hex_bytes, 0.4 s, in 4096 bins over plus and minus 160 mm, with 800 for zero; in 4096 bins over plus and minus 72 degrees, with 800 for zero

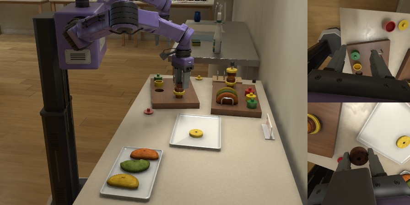R 123 496 1390, 0 100 -1, 52 -1 -85, 42. L 53 433 1878, 1 100 4, 96 0 -28, 56. Base. Camera 649, 0 39 92, 100 -1 0

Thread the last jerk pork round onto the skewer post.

A893FE6B27F87FA7DA90180080080080080080067A800800800
